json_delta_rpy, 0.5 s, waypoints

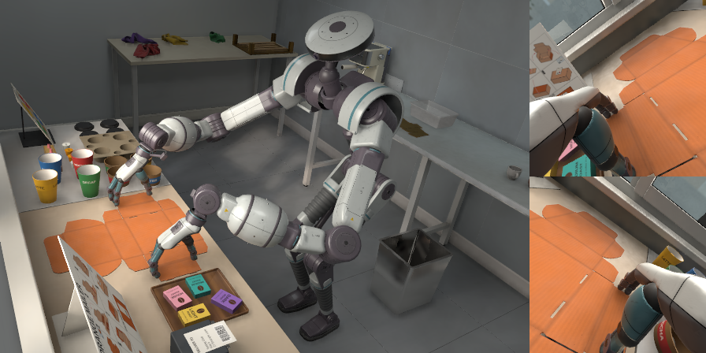R 821 -237 777, -10 -1 -99, 99 -1 -10, 110, tips 21 -7 153, 30 124 154, 6 124 155. L 824 194 777, -10 0 -100, -100 0 10, 110, tips 22 7 153, 30 -123 154, 5 -124 155. Base. Camera 1297 1309 1784, -50 -72 -48, -85 52 11

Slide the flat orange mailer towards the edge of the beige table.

{"right": {"position": {"x": -76.0, "y": 2.9, "z": -2.5}, "rotation": {"roll": 0.1, "pitch": 1.2, "yaw": 0.0}, "grip": 0.91, "thumb": {"thumb_x": 0.1, "thumb_y": -0.1, "thumb_z": 0.0}, "index": {"index_x": -0.1, "index_y": -1.2, "index_z": 0.5}, "middle": {"middle_x": 1.0, "middle_y": -3.9, "middle_z": 1.0}}, "left": {"position": {"x": -73.7, "y": 2.1, "z": -3.7}, "rotation": {"roll": -0.2, "pitch": 1.6, "yaw": -0.4}, "grip": 0.90, "thumb": {"thumb_x": 0.1, "thumb_y": 0.1, "thumb_z": 0.0}, "index": {"index_x": 0.0, "index_y": 0.4, "index_z": 0.3}, "middle": {"middle_x": 1.7, "middle_y": 6.0, "middle_z": 1.4}}, "base": {"forward": 0.1, "left": 0.0, "turn_left": 0.0}}
